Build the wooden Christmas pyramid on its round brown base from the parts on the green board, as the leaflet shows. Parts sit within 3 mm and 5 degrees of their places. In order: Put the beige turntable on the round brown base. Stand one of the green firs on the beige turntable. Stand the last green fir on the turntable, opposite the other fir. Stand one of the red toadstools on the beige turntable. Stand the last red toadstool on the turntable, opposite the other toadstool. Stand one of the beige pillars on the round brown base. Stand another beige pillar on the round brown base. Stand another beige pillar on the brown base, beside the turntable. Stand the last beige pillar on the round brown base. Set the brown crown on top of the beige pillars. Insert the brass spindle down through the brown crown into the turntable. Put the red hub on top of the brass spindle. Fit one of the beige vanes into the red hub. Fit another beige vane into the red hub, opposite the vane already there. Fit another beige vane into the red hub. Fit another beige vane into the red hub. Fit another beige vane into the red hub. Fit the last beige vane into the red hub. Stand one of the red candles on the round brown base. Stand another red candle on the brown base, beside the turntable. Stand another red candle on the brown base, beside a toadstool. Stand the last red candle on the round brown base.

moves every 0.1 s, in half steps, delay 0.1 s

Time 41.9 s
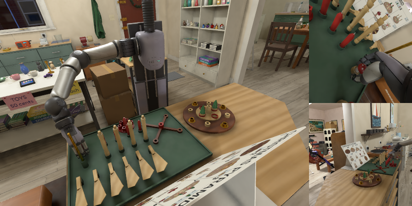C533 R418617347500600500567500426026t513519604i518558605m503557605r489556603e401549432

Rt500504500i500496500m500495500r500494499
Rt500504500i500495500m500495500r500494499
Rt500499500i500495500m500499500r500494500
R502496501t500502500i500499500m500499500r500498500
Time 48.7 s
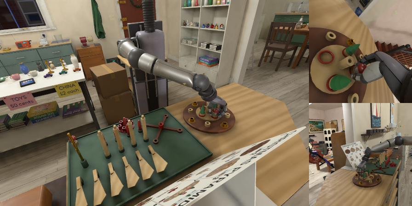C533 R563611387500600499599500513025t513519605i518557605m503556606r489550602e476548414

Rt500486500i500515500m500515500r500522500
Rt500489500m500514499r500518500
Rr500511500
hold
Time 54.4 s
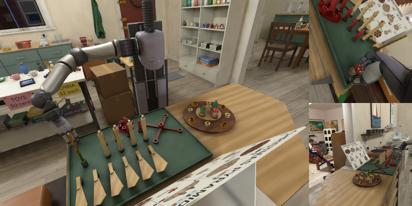C533 R403615359500600500579500438039t513513605i518564605m503564605r489564602e394548440

R502512501t500504500i500495500m500495500r500494500
Rt500504500i500495500m500495500r500494500
Rt500505500i500495500m500495500r500494500
Rt499505500i500495500m500495500r500494500
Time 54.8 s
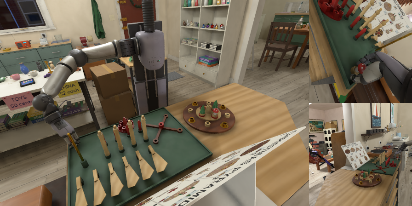C533 R403617359500600500579500438028t513517605i518558605m503558605r489557602e395549440

Rt499505500i500495500m500495500r500494500
Rt500505500i500495500m500495500r500494500
Rt500506500i500494500m500495500r500494500
Rt500501500i500499500m500495500r500494500
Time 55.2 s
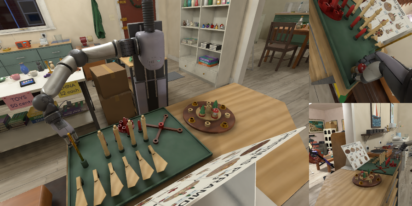C533 R403617359500600500579500438020t512521605i518553606m503553606r489550603e395549440

R501496502t500503499i500497499m500499499
R501486502t501508498i499495498m500499499
R503474503500498500500m500500499
R516466505500496500500i500496499
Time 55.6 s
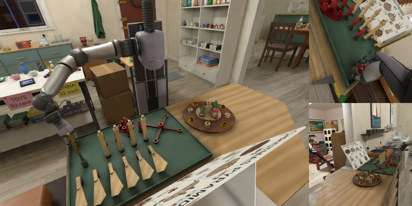C533 R403615359500600500579500438019t512521605i518553606m503552605r489546603e394548440

R532466509500492500500i500496499m500498499
R557464516500484500500e488496514
R580462522500478500500e490496516
R605456529500468500500e494494508
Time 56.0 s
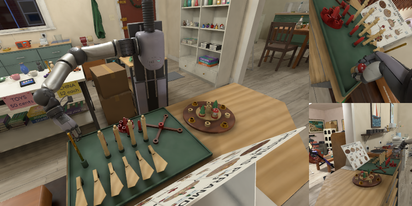C533 R411609361500600500583500445018t512522605i518553606m503552605r489546603e393547443

R621450532500460500500i500495499
R628450536500454500500
R631452538500450500500
R629456540500448500500
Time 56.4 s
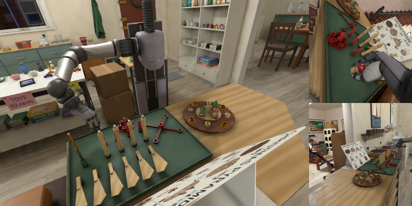C533 R432601367500600500595500468018t512522605i518553606m503552605r489546603e393545442

R629458540500446500500
R628460543500446500500
R628462543500446500500
R630466544502446499500e544482453
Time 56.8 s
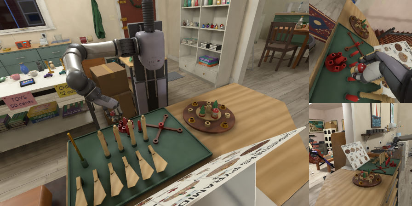C533 R454594373499600499600501500018t512522605i518553606m503552605r489546603e398541436

R630468544502448499500
R633470545502450499500
R634474547499452498500
R637478550499454498500
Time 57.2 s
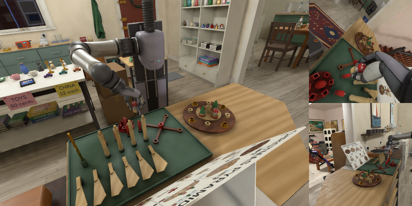C533 R477589381500600500595500531018t512522605i518553606m503552605r489546603e409537426

R637482552500458500500
R640488554500460500500e592486451
R642492553500464500500e601494453
R644502552499468498500e608502457
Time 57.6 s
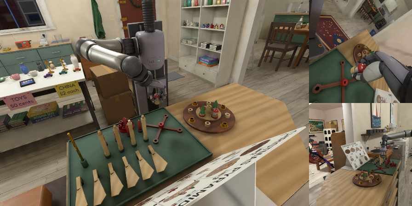C533 R501587390499600500585501553018t512522605i518553606m503552605r489546603e424534418

R646508554499472498500e616504463
R646520554499474498500e623508471
R645530552500478500500e630516479
R642544549500480500500e634526488
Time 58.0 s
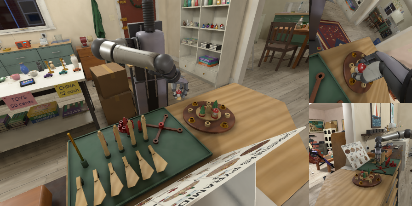C533 R527590398500600500575500567018t512522605i518553606m503552605r489546603e446535412

R637554544500482500500e634538499
R618562537499486498500e619546506
R597564529
R564560518498496499500
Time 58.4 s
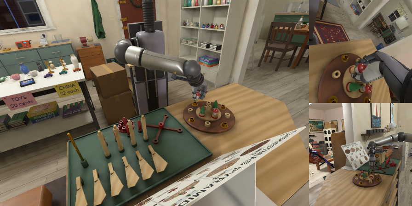C533 R548600405500600501568500573018t512522605i518553606m503552605r489546603e467542412

R539550511
R518536505
R507524504
R502514501
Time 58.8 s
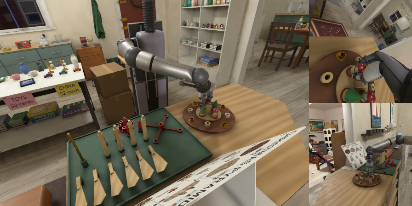C533 R554607406500600500568500574018t512522605i518553606m503552605r489546603e473547413

hold
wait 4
R499498502
hold
hold
